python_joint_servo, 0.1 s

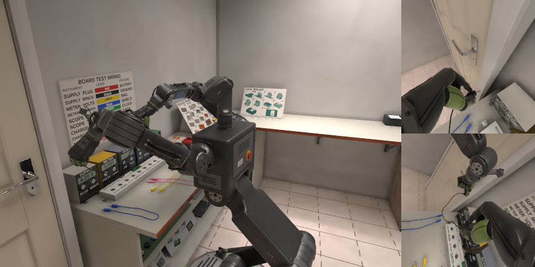R joints 123 4 -80 98 89 -64 43, 351 187 310, 18 9 -98, 48 86 17, 2, tips 16 34 124, 16 56 126, 6 45 64, -10 43 57, -21 41 52. L joints -8 127 18 114 90 -76 137, 457 407 244, 46 -19 -87, -4 -98 19, 1, tips 18 -35 124, 18 -56 125, 7 -45 62, -10 -43 56, -22 -42 51. Torso joints 290. Base. Camera -450 915 665, 52 -79 -32, -84 -54 -2
right.servo_j([2.145, 0.066, -1.396, 1.707, 1.546, -1.111, 0.759])
right.gripper.move(0.002)
right.move_thumb(0.016, 0.034, 0.124)
right.move_index(0.016, 0.056, 0.126)
right.move_middle(0.006, 0.045, 0.064)
right.move_ring(-0.010, 0.043, 0.057)
right.move_little(-0.021, 0.041, 0.052)
left.servo_j([-0.145, 2.217, 0.310, 1.988, 1.567, -1.326, 2.385])
left.gripper.move(0.001)
left.move_thumb(0.018, -0.035, 0.124)
left.move_index(0.018, -0.056, 0.125)
left.move_middle(0.007, -0.045, 0.062)
left.move_ring(-0.010, -0.043, 0.056)
left.move_little(-0.022, -0.042, 0.051)
torso.move(0.290)
base.move(0.000, 0.000, 0.000)

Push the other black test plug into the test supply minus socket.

right.servo_j([2.123, 0.046, -1.410, 1.685, 1.534, -1.098, 0.665])
right.gripper.move(0.000)
right.move_thumb(0.017, 0.041, 0.122)
right.move_index(0.017, 0.049, 0.123)
left.servo_j([-0.153, 2.205, 0.306, 1.986, 1.575, -1.321, 2.402])
left.gripper.move(0.000)
left.move_thumb(0.020, -0.051, 0.119)
left.move_index(0.019, -0.041, 0.119)
left.move_middle(0.007, -0.044, 0.063)
left.move_ring(-0.011, -0.042, 0.056)
left.move_little(-0.022, -0.042, 0.050)
